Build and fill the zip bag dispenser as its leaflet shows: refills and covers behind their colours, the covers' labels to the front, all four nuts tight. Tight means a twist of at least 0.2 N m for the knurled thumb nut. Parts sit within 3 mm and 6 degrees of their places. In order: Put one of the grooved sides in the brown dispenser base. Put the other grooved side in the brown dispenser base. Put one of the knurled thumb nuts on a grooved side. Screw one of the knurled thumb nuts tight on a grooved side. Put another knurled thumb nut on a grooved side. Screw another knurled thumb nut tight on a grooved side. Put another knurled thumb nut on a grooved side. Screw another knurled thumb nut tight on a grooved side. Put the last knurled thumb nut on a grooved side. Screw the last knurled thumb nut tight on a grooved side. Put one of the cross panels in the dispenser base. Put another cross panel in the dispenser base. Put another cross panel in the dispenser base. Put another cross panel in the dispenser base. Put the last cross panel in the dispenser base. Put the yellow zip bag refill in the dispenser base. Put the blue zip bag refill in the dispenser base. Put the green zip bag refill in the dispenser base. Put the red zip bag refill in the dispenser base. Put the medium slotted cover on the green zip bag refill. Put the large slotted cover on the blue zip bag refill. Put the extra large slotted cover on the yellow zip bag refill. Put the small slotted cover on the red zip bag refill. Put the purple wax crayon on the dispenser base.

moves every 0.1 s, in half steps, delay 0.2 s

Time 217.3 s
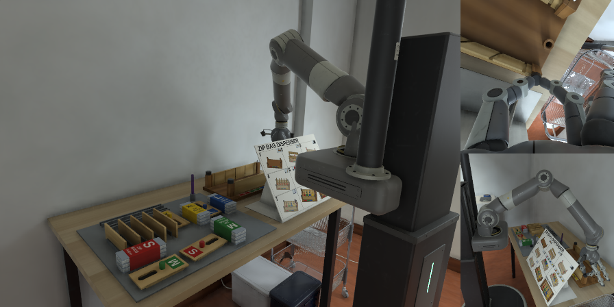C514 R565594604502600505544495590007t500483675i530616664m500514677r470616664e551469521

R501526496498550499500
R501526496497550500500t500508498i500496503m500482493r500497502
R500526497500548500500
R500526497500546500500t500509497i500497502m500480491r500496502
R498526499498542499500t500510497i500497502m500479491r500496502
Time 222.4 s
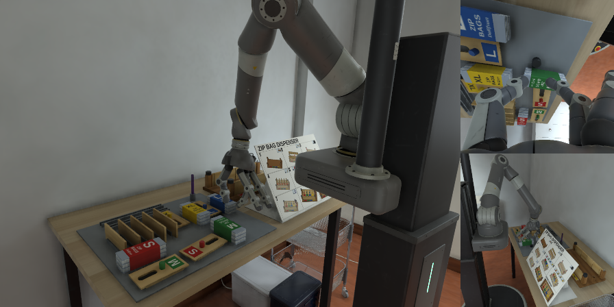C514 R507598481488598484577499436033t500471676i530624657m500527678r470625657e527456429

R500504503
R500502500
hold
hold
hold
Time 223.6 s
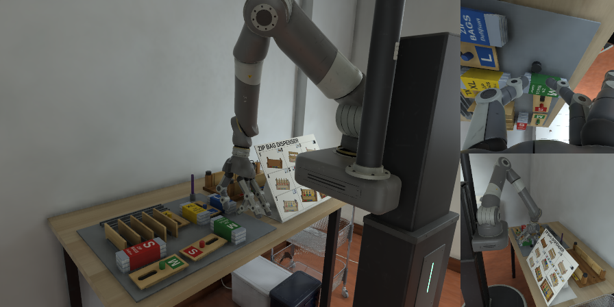C514 R507601481487598485577500437033t500471676i530624657m500527678r470625657e525457430

R497544495521496483500e482558427
R500550497520496485500
R500544500513498490500
R500532500
R500516500
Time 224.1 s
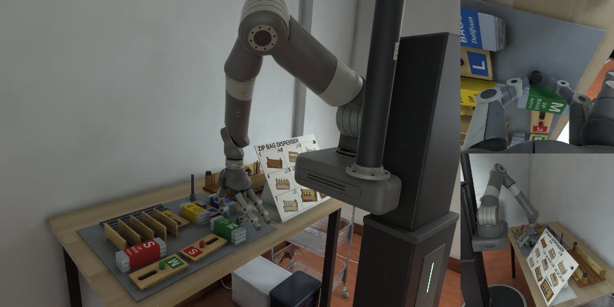C514 R507613481500600500579500439033t500471676i530624657m500527678r470625657e521471415

hold
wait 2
R500500500
Rt500505500m500495500
hold
Rt500505500m500495500
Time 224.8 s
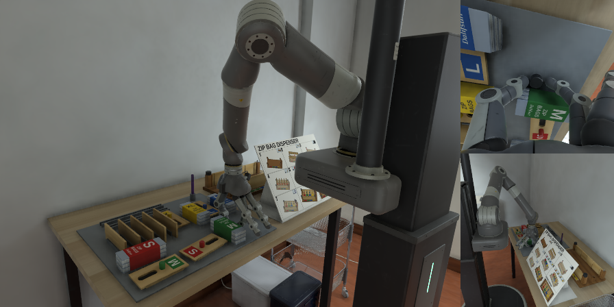C514 R507615481500600500579500438033t500471676i530624657m500527678r470625657e520472415

Rt500505500m500495500
Rt500501500m500498500
Rt500503499i500498502m500494498r500498501
Rt500506497i500493506m500490496r500494505
Rt500507497m500488496r500493506
R502488501t500508497i500492506m500488496r500492506
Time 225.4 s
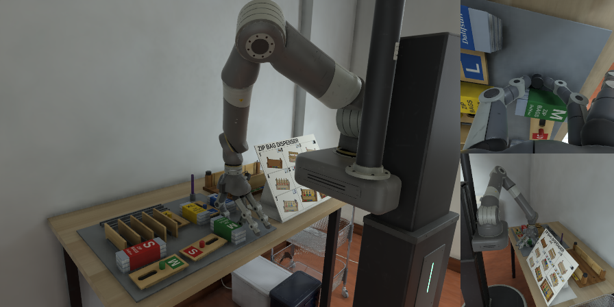C514 R507615481500600500579500438023t500476676i530624658m500522678r470623658e520472415

R502468501i500492506r500492506
R493444502500494500500i500492506r500492506
R479424507500486500500i500492505r500492505
R453428524500468500500i500492505r500492505
R421448544500440500500i500493504r500492505
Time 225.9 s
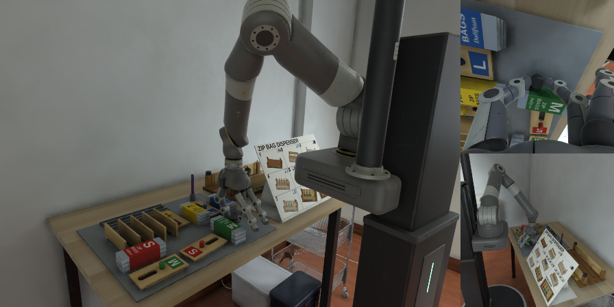C514 R506606481500600500581500441022t500476675i530611668m500521678r470611667e526464415

R402464565500420497500i500492504r500492505
R405468580500412497500r500493504
R423468592500408500500i500494503
R442468605500404503500i500494502
R464470612499404502500e492490609
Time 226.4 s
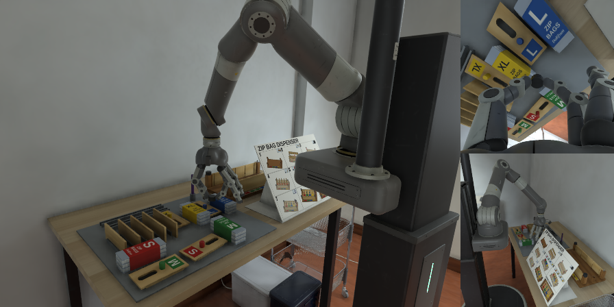C514 R484593497501600500600499503022t500476675i530600674m500521678r470599675e521460434

R489474616499402502500r500498500e502490609
R507478616499402502500e512488610
R521480612499404502500r500498501e521488604
R529484608500406503500e526488598
R538488600500406503500e531490592
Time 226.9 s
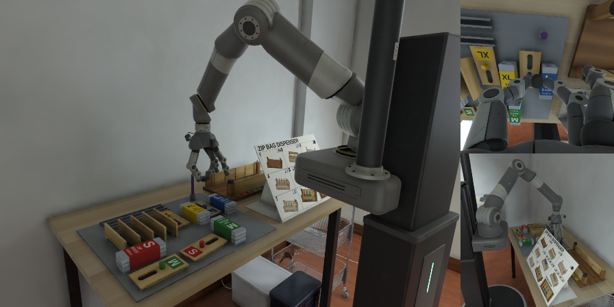C514 R479586528501600500556500583022t500476675i530594676m500521678r470596675e522458464

R543490596500408500500
R547492594500408500500
R550494591500408500500
R554496589502410501500
R557496589500410503500
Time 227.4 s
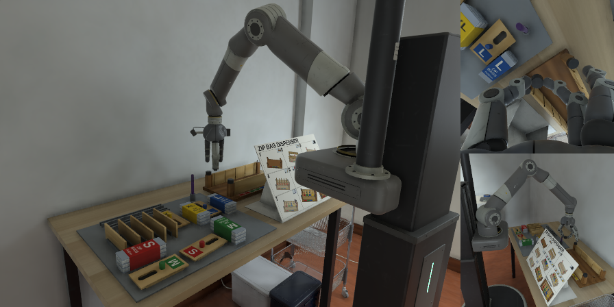C514 R490583555500600500471500596022t500476675i530594676m500521678r470596676e532457488

R558498588500408500500
R560500584500410500500
R560500582500414500500
R562500583502414501500
R563504584502414501500e545524559
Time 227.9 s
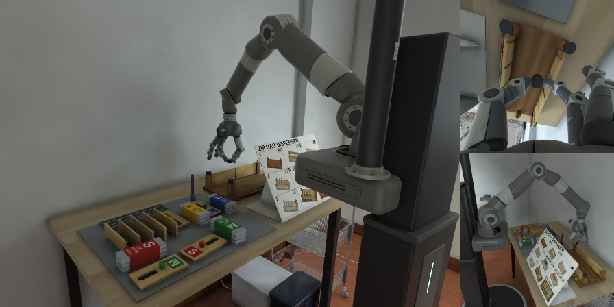C514 R505583579500600500408500539022t500476675i530594676m500521678r470596676e546459509

R565506585501414498500
R565506585501414498500
R569508586502416501500
R569512589502418501500
R567516589500418500500e571562568
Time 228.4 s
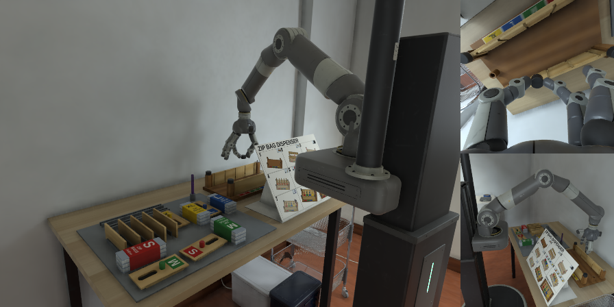C514 R523584603500600500409500459022t500476675i530594676m500521678r470596676e560468525

R561522590500422500500e571576568
R557526589502430501500e546586558
R530526565503450500500e517574537
R506522538503470500500
R495512519503484500500
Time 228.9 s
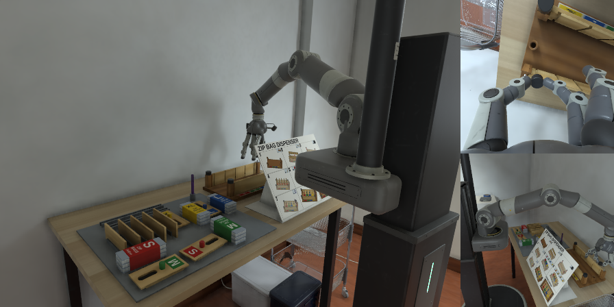C514 R540589627500600499458499409022t500476675i530594676m500521678r470596676e573489541

R500506510
R500502503502498501500
hold
R496498499
hold
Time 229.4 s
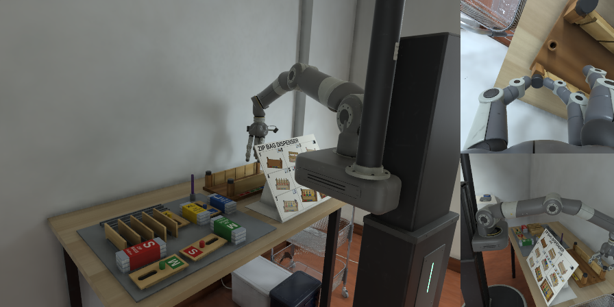C514 R540592631500600500469500405022t500476675i530594676m500521678r470596676e573493542

hold
R501500498500498500500
hold
hold
R502506501
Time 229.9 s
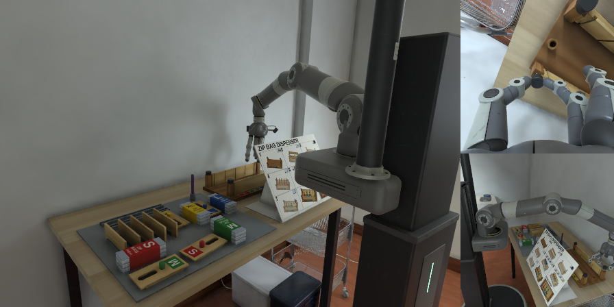C514 R539592630500600500469500405022t500476675i530594676m500521678r470596676e573493542

R503512500
R504512498
R501510498
R500510500
R500510500
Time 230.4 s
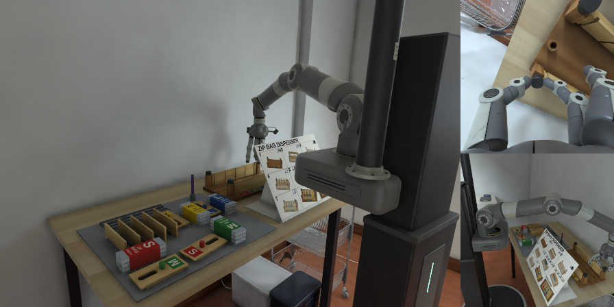C514 R540594630500600501469500405022t500476675i530594676m500521678r470596676e573493542

R502508501
R501506498
hold
hold
R500502500500522500500
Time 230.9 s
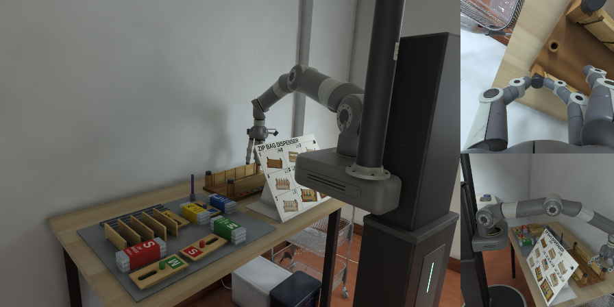C514 R540596630499600501470500405021t500476675i530594676m500521678r470596676e573494543

R500502500498548499500t500508498m500487496r500499500
R501502498498574499500
R500502500500592500500m500486495
R500502500500600500500
R502502501498602499500
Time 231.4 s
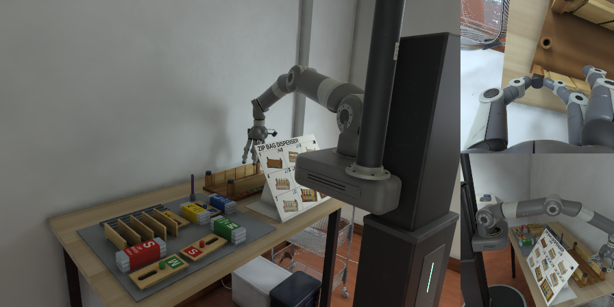C514 R540596630500600500433500426021t500477675i530594676m500521678r470594676e571495542

R502504501498602499500
R503502500501602498500
R503502500501602498500
R503504503500600500500
R504502501500600500500
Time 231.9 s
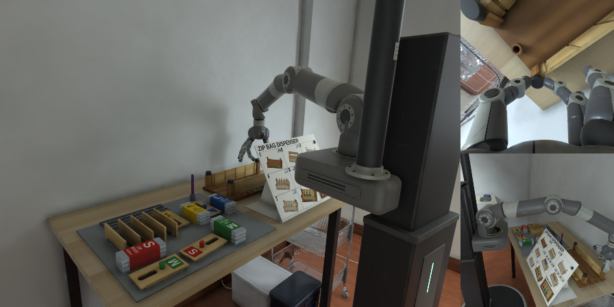C514 R539596630500600500401500514021t500477675i530594676m500522678r470594676e566495541

R504502501500602500500
R504502501500602500500
R504502501501602498500
R504504501500600497500
R506502499500600500500
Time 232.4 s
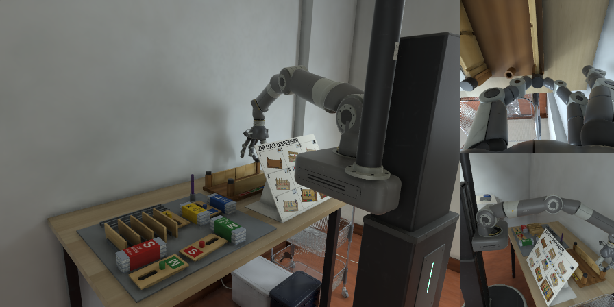C514 R539596630500600500456500590021t500477675i530594676m500522678r470594676e562495540

R506502499500602500500
R506502499500604500500
R506502499500604500500
R506504499500606500500
R506504499498608499500
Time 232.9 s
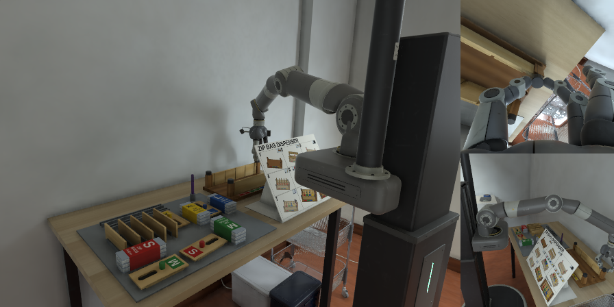C514 R539596631500600500550500586021t500477676i530594676m500521678r470595676e558497538

R503502497498606499500
R503502497500606500500
R503502497500606500500
R503504497500606500500
R501504496500606500500
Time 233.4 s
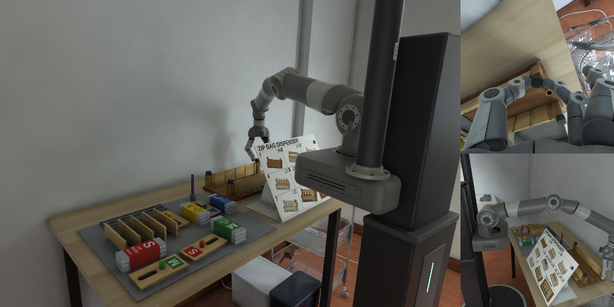C514 R539596631500600500600500502021t500476676i530594676m500521677r470595676e554499537

R501502496498604499500
R500502497498602499500m500488496
R500504497500600500500
R500502497500600500500
R498502499498602499500
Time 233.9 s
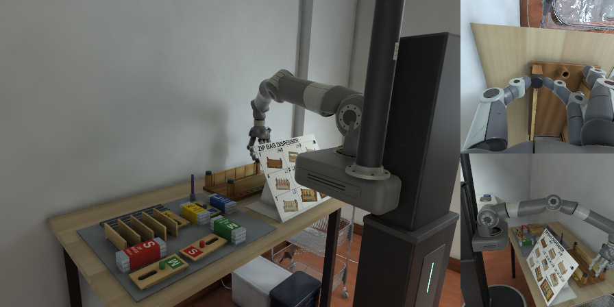C514 R540596631500600500556500417021t500476676i530594676m500520677r470595676e550502535

R498504499498602499500
R498502499500580500500
R500502500500548500500e488514493
R501504498500530500500e482522493
R501504498500526500500e477538494
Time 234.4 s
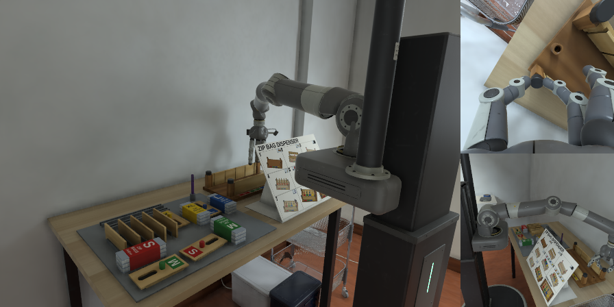C514 R540596630500600500474500403021t500476676i530594676m500520677r470595676e547506534

R502502501500520500500e479544491
hold
hold
hold
R500502500500498500500t500507498m500490497
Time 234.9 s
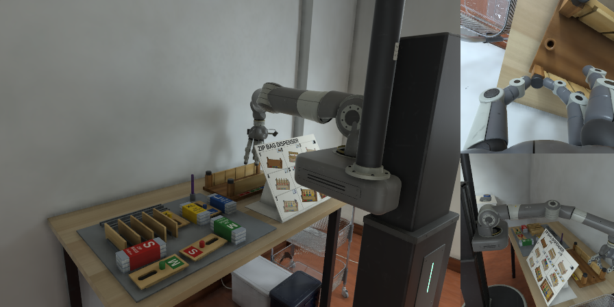C514 R540596630500600500458500409021t500476676i530594676m500521678r470595676e543512533

R500502500500494500500t500503499m500496499
R500502500500482500500t500499500m500501500
R500502500500464500500t500498500m500502500
R500502500500434500500t500496500m500503500
R500500500500410500500t500496500m500504500
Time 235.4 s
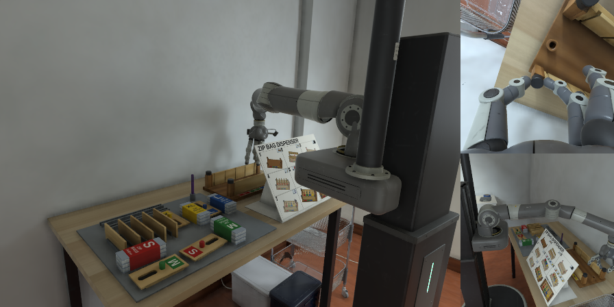C514 R540596630500600500472500404025t500475676i530594676m500523678r470595676e543512533

R498498499500400500500t500496500i500504498m500503500r500504498
R500498500500398500500t500498500i500513493m500502500r500515492
R500498500500398500500i500522488m500501500r500517491
R500500500500398500500m500501500r500516490
R500500500500398500500i500512492r500515489e506492502
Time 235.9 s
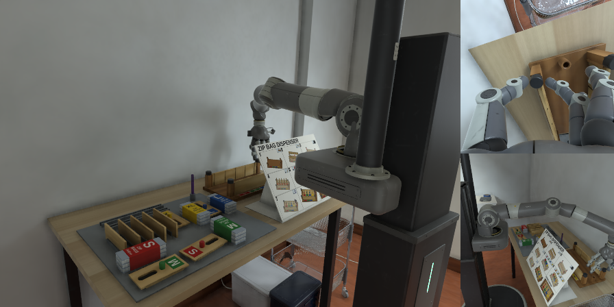C514 R540596630500600500560500420033t500471676i530607669m500527678r470607670e546507534

R500500500500398500500i500509493r500512491
R498500499500398500500i500508494r500508493
R500498500500398500500r500504497
R502498501500398500500i500502498r500501499
R500500500500398500500r500504496
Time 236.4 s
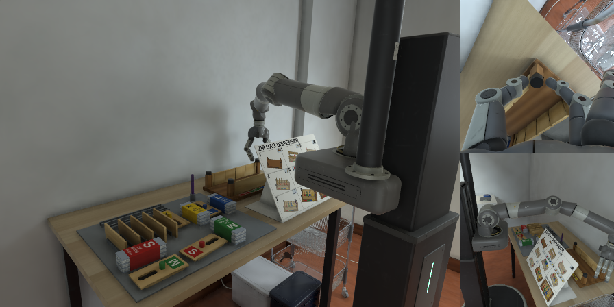C514 R539596630500600500600500506033t500471676i530624658m500527678r470622660e548503535

R503500500500400500500i500502498r500503497
R503498500498400499500i500504496r500503497
R500500500498400499500r500504496
R498500499500398500500
R500498500499398502500
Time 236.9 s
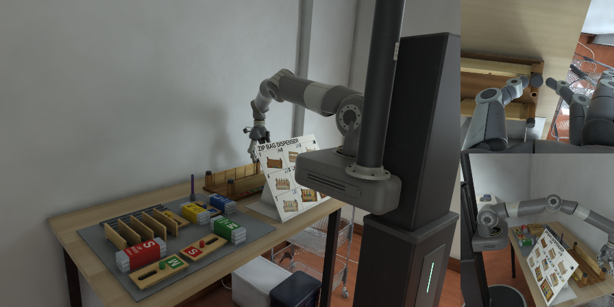C514 R540596631501600500551500586033t500471676i530622659m500527678r470622660e553500536

R500498500499398502500
R502500501500400500500
R500500500500400500500e509496502
R501498498500398500500
R500500500500398500500
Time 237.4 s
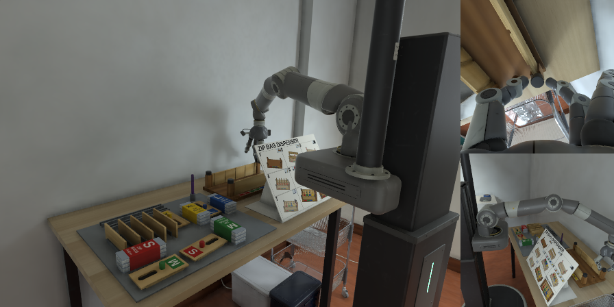C514 R540596631500600500457500590033t500471676i530622659m500527678r470622659e557498538

R500500500500398500500
R500500500500400500500
R500500500500416500500
R500498500500438500500
R498500499500464500500
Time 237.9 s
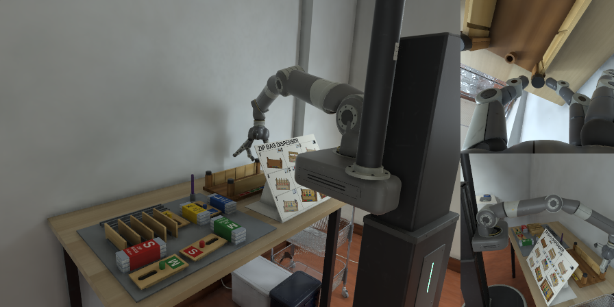C514 R540596631500600500402500520033t500471676i530622659m500527678r470622659e561496539

R500500500
hold
hold
hold
hold
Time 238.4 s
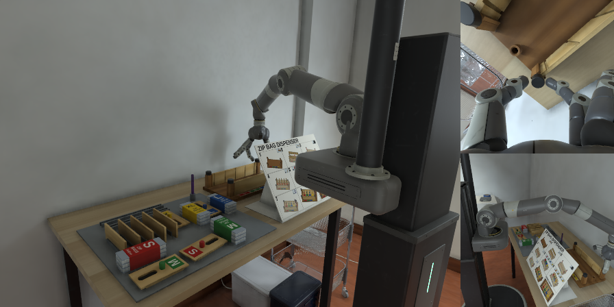C514 R540596631500600500400500504033t500471676i530622659m500527678r470622659e562496539

R498500499
R497500497
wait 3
Rt500505500i500503497m500495500r500503497
R498500499500502500500
Rt500505500m500495500
R500500500500508500500t500505500i500503497m500495500r500503497
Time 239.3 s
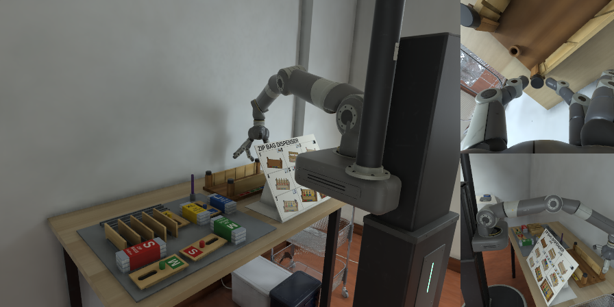C514 R539596630500600500400500504029t500473676i530622660m500525678r470622660e562496539

R500500500500530500500t500500499m500495500
R500500500500556500500t500503499i500503497m500495499r500503497
R500500500500578500500t500506497i500500499m500491496r500500499
R502500501500594500500t500510497i500496503m500487495r500496503
R503500503500602500500i500494505r500494505
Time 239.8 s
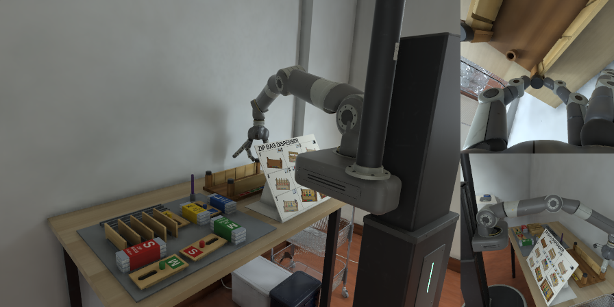C514 R539596630500600500406500535023t500475676i530620661m500521679r470620661e560496539

R504498501500604500500i500495504r500495504
R504498501500602500500i500496503r500496503
R504498501500602500500m500487495e477512494
R503498500500602500500i500497502r500497502
R503498500501602498500
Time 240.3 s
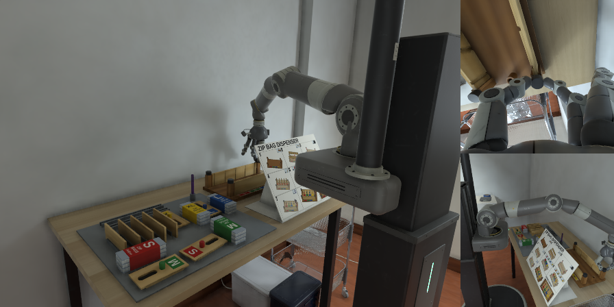C514 R539596630500600500476500597021t500477675i530611668m500522678r470611668e555499537

R504500498500602500500
R504500498500602500500
R504498498500602500500i500499501r500499501
R500498497500602500500
R500500497500602500500
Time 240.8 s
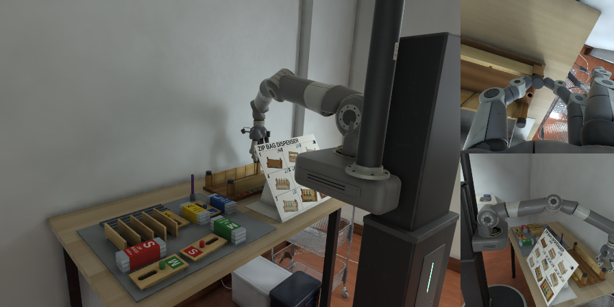C514 R539597631500600500567500574021t500477675i530608670m500522678r470608670e551501536

R500500497500602500500
R498498496500602500500
R498498496500602500500
R498500496500602500500
R495500496500602500500
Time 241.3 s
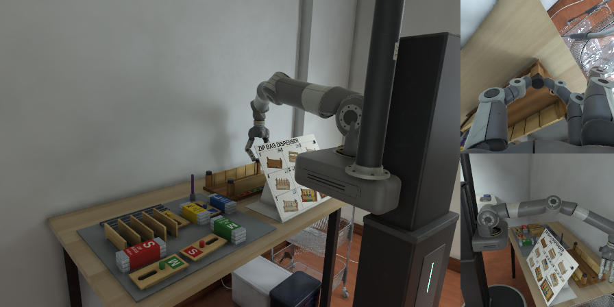C514 R540596631500600500599500485021t500477675i530606672m500522678r470606672e548504535

R495498496500602500500
R495500496499602502500e486520492
R495500496499602502500
R495500496500602500500
R494500498500600500500
